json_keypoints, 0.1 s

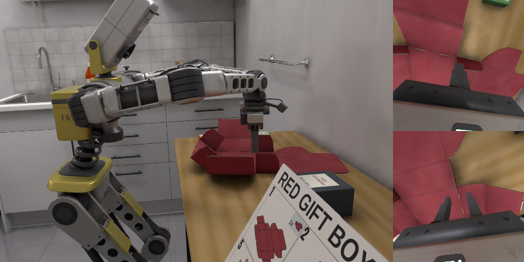R 530 -89 96, 0 0 -100, -11 -99 0, 36. L 562 136 84, 1 -1 -100, 99 -11 1, 0. Base. Camera 383 -1099 428, -4 96 -26, 100 3 -4
{"right": {"points": [530.0, -89.8, 216.1, 533.1, -61.6, 96.2, 526.7, -117.2, 96.0]}, "left": {"points": [561.0, 136.4, 203.8, 571.7, 134.4, 83.8, 551.9, 136.6, 83.7]}, "base": [0.0, 0.0, 0.000]}

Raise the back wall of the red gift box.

{"right": {"points": [530.8, -89.7, 215.3, 533.7, -61.5, 95.4, 527.4, -117.2, 95.2]}, "left": {"points": [552.6, 133.6, 197.3, 562.7, 132.3, 77.3, 542.8, 134.4, 77.2]}}
